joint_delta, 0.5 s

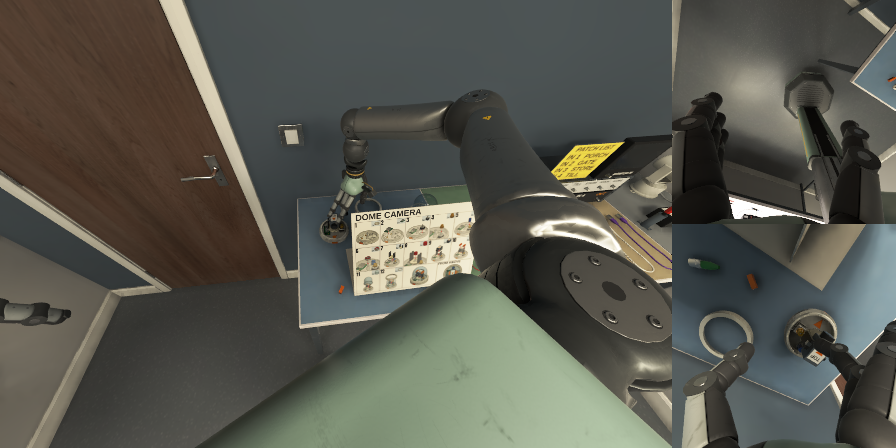R joints 93 46 -114 74 -73 9 18, 571 -393 154, -7 -1 -100, -19 98 0, 67, tips 0 -43 145, 23 103 129, 0 42 146, -23 101 131. L joints 162 53 -133 129 -83 41 -118, 381 300 468, 0 0 -100, 0 -100 0, 126, tips 0 76 145, 23 -74 147, 0 -74 147, -23 -74 147. Torso joints 865. Base. Camera 120 -40 763, 53 -32 -78, -52 -86 0

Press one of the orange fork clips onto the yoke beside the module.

R498604515485483532900501t500500499i500500500m500500500r500503497 L505496505492491510492500 T491 B500500500
